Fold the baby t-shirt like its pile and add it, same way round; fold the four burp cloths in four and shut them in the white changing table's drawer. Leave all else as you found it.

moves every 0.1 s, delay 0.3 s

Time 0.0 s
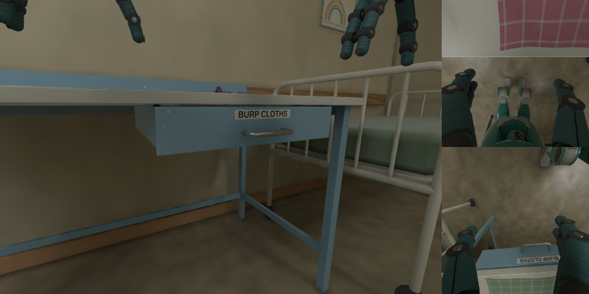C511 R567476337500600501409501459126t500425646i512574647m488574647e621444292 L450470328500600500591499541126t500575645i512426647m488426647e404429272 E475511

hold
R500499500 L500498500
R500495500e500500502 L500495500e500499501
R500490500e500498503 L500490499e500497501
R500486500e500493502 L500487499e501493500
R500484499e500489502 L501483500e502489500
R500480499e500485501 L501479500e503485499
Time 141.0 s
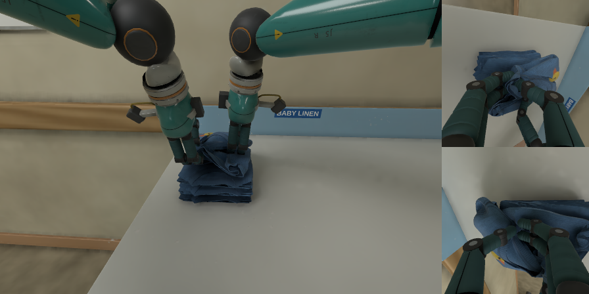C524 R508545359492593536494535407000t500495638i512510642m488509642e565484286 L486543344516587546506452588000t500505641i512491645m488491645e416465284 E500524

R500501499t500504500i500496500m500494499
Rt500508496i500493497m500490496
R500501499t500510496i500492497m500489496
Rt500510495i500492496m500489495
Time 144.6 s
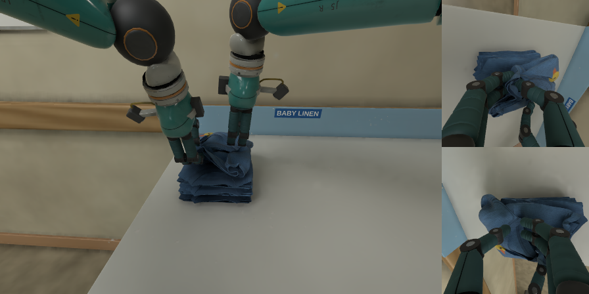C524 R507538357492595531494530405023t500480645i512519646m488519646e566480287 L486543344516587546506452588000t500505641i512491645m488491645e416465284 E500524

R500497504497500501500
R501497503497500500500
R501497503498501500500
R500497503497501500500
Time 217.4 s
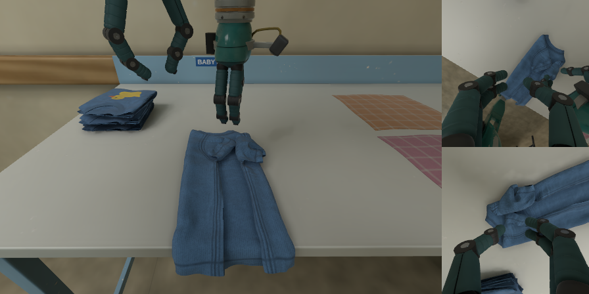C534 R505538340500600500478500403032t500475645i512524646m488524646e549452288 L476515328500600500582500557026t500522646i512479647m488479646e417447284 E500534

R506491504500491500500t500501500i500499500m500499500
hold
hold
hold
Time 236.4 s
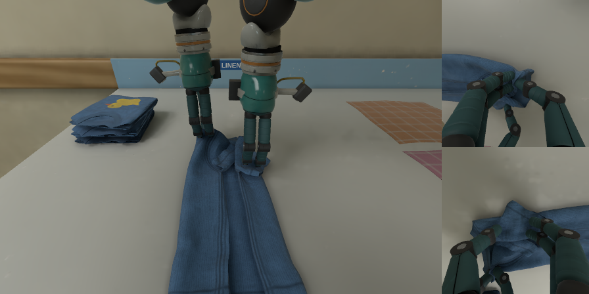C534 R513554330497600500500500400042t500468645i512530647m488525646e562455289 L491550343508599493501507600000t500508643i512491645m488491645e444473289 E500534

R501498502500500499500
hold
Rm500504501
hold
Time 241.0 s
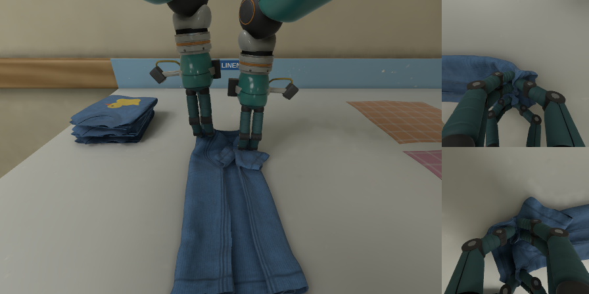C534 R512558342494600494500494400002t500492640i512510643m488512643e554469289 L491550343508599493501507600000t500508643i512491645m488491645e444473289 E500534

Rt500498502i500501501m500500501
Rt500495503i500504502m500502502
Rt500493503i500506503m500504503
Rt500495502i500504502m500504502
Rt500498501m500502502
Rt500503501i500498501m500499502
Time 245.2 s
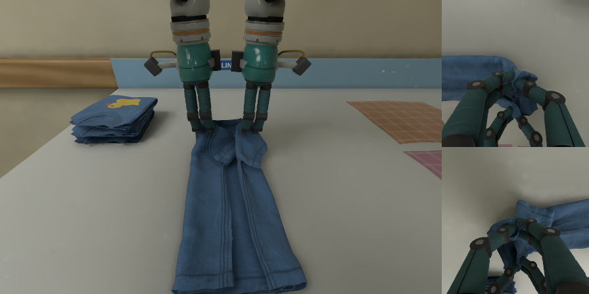C534 R513545339494600502499502400000t500492646i512507647m488511646e563454288 L491545339508600502500498600000t500508643i512491645m488491645e435465289 E500534

R501489477508501500500 L501490476508499500500
R501490475508501500500 L501489474509500500500
R502491473509501500500 L501490471509500500500
R502492471509501500500e498474488 L501492470508499500500
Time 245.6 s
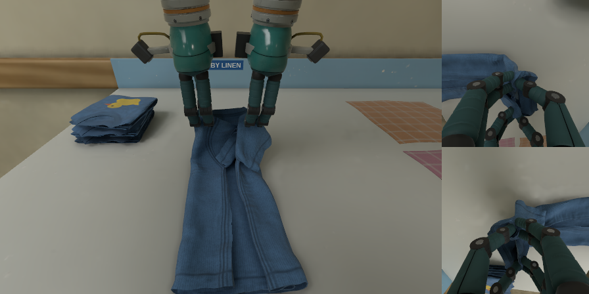C534 R513538332493599515498515401000t500492646i512507647m488511646e567438285 L492538331507599514500486599000t500508643i512492645m488491645e427455288 E500534

R502492471508500500500e506485491 L502492471508499499500
R502493474509501499500e509493495 L502494473509499500500i500506498
R501494478509501500500 L502494477508499500500
R500497487 L501497487504499500500t500492497
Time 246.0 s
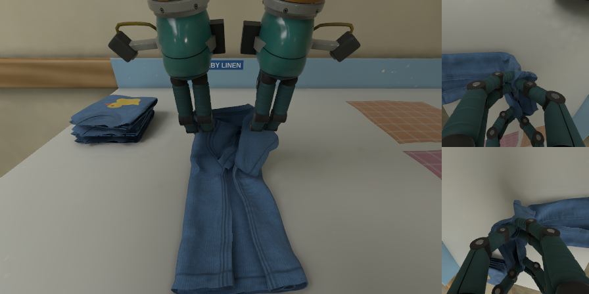C534 R514533320493596528497528404000t500492646i512507647m488510646e566425279 L492533320507596528499472596000t500508643i512492645m488491645e423448286 E500534

R499498497502500500500 L500498496502500500500
R500500501 Lm500507498
hold
Li500507497m500507497
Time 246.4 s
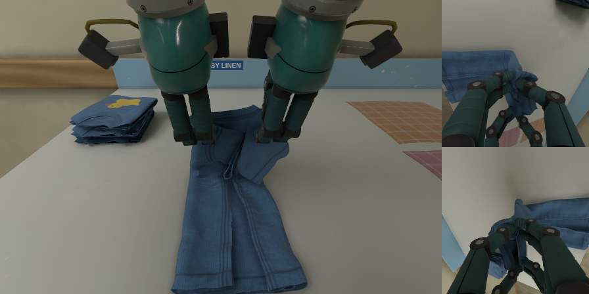C534 R515531311493592538497538408000t500492646i512507647m488510646e569423278 L493531311507592538497462592000t500508643i512492645m488491645e422444285 E500534

R500500501 L500500501m500507497
R500500502 L500501502 B499500500
R500500503 L499501503 B497500500
R500500503 L499500503 B496500500
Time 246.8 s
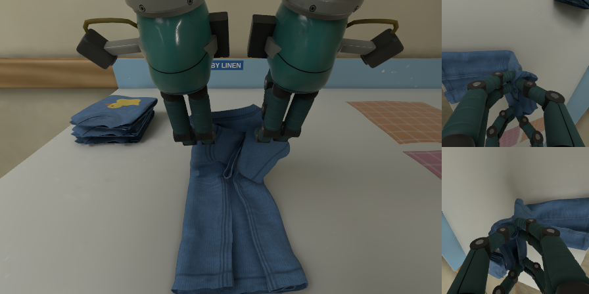C534 R515531311493592539497539408000t500492646i512507647m488510646e569423278 L493531310507592539498461592000t500508643i512492645m488491646e422444285 E500534

R499500504 L500499504 B495499500
R499500506 L500500506 B494499500
R500500508 L500501508 B492499500
R500500509 L499500509 B491500500
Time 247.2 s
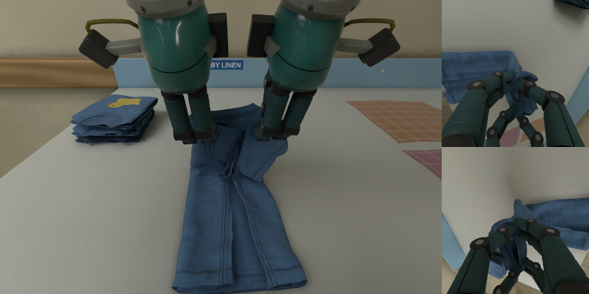C534 R515531312493592539497539408000t500492646i512507647m488510646e569423278 L493531311507592539498461592000t500508643i512492645m488491646e422445285 E500534

R499500509 L499499509 B491500500
R498500510e496500501 L499500510 B490499500
R499500512 L499501512e502499500 B488499500
R500500513 L500500513 B487499500
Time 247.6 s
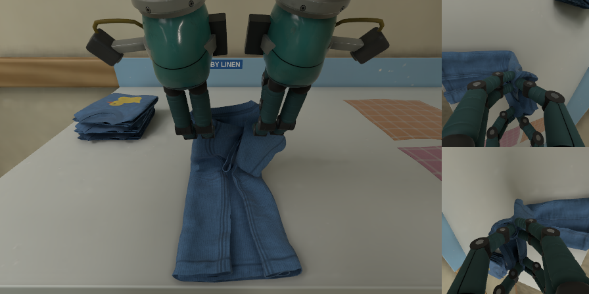C534 R514531316493592539497539408000t500492646i512507647m488510646e569424278 L493531315507592539498461592000t500508643i512492645m488491646e422445285 E500534

R500499512 L500498513 B487499500
R499501513 L499501513 B486499500
R498501515 L498501515 B486499499
R498500516 L498500515 B485499499
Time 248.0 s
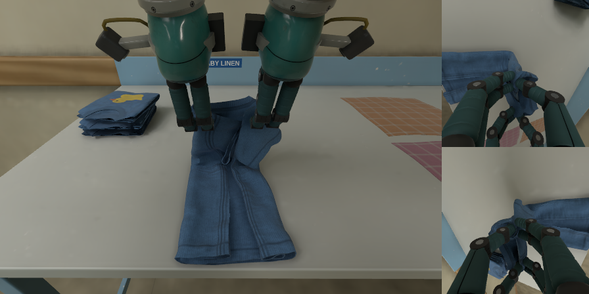C534 R514531321493592539497539408000t500492646i512507647m488510646e568424278 L492531320507592539498461592000t500508643i512492645m488491646e422445285 E500534

R499499516 L499500516 B484499500
R499499516 L499500516 B484499500
R499499516 L499499516 B484498500
R499501517 L499500517 B483498500
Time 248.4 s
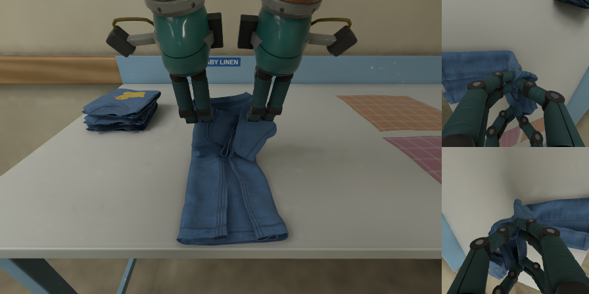C534 R513531327493592539497539408000t500492646i512507647m488510646e567427280 L492531326507592539498461592000t500508643i512492645m488491646e422446285 E500534

R499501517e495506504 L499500517 B483499500
R498500516 L499500517e505501502 B483499500
R498499516 L498500517 B483499500
R499499517 L499499517 B484499500
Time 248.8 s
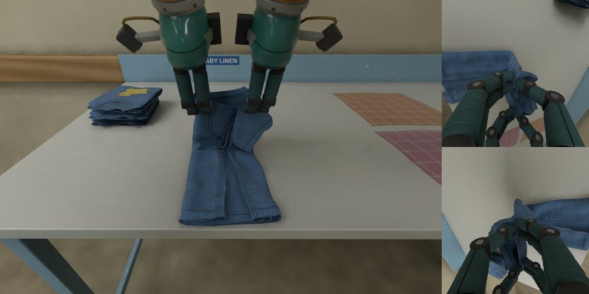C534 R513531334493592539497539408000t500492646i512507647m488510646e567430281 L491531333507592539498461592000t500508643i512492645m488491646e423448286 E500534

R499501516 L499500516 B484499500
R498500516 L499500516 B484498500
R499500516 L499500515 B484498499
R499500515 L499500515 B485499499
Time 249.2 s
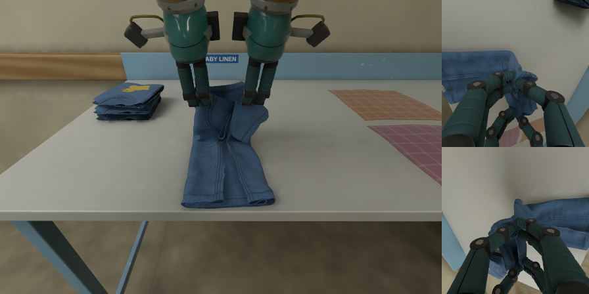C534 R512531342493592539497539408000t500492646i512507647m488510646e565433283 L491531341507592539498461592000t500508643i512492645m488491646e425449287 E500534

R499500514 L499500515 B486499500
R498500514 L498500514 B487499500
R498500513 L499501513 B487499500
R499500512 L499500512 B488499500
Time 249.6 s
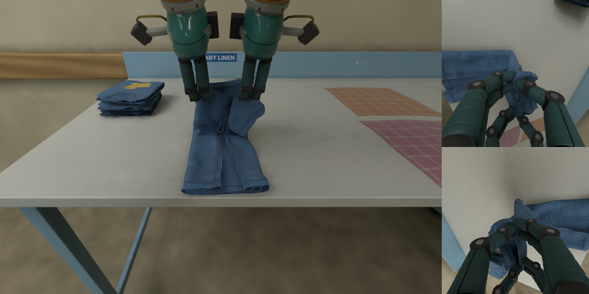C534 R511531349493592539497539408000t500492646i512507647m488510646e564437285 L490531348507592539498461592000t500508643i512492645m488491646e427451287 E500534

R500500511 L499500511 B489499500
R499500510 L499500510 B490499500
R499501509 L499501509 B491500500
R499500508 L500500508 B492500500
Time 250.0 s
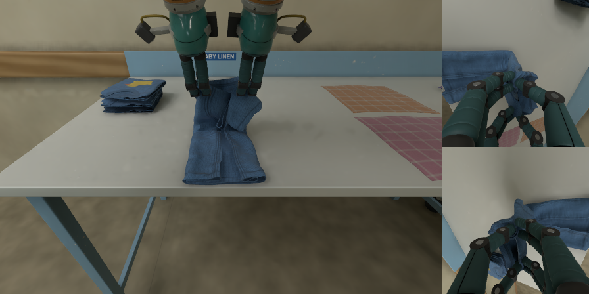C534 R511531354493592539497539408000t500492646i512507647m488510646e563441286 L490531353507592539498461592000t500508643i512492645m488491646e429453288 E500534

R499499507 L499499507 B493500500
R500500505 L499500505 B494499500
R500500504 L500500504 B496499500
R500501503 L501501503 B497500500
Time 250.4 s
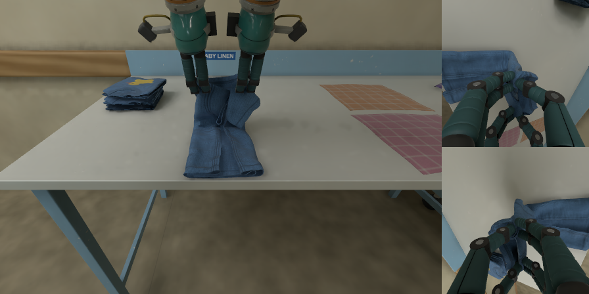C534 R511531358493592539497539408000t500492646i512507647m488510646e561444287 L489531357507592539498461592000t500508643i512492645m488491646e431455288 E500534

R500500503 L500500503
R499500501
hold
hold
